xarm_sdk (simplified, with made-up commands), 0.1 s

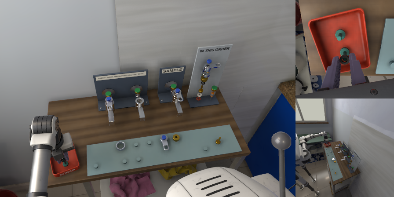R 620 297 55, 1 -1 -100, 8 -100 1, 18. Base. Camera 115 164 924, 60 -24 -76, -34 -94 3
arm.set_servo_cartesian([619.7, 296.8, 55.0, 179.5, -0.6, 4.6])
arm.set_gripper_position(140)
base.move(0.0, 0.0, 0.0)

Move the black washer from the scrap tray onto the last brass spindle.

arm.set_servo_cartesian([617.5, 284.9, 75.9, 179.6, -0.6, 4.6])
arm.set_gripper_position(118)
